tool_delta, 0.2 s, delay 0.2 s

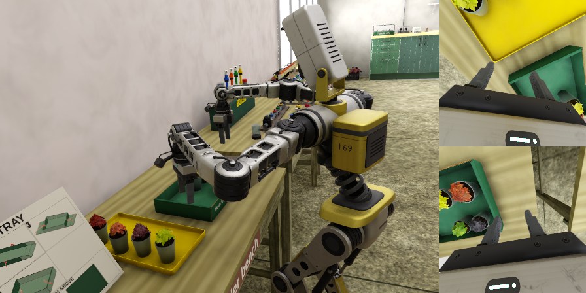R -18 492 1431, 0 100 0, 41 0 91, 50. L -156 516 978, -6 100 -2, -41 0 91, 77. Base. Camera 1454, -3 35 94, 100 9 0

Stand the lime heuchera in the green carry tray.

R500500500 L571428506501495500500 B500500500
